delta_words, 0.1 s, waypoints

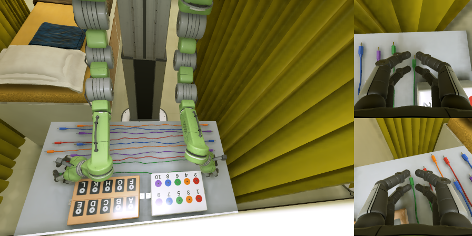R -362 777 183, -77 63 9, 12 0 99, 9, tips 18 -13 147, 18 12 147, -18 12 147, -18 -12 147. L 302 784 224, 54 84 2, 3 0 -100, 9, tips 18 13 147, 18 -12 147, -18 -12 147, -18 12 147. Base. Camera 851, 14 84 53, 99 -16 0

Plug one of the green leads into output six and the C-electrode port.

R down 1 near 1 ccw 1 open 1t500500500i500500500m500500500r500500500 L near 1 tipright 1 open 1t500500500i500499500m500500500r500500500 B501500500
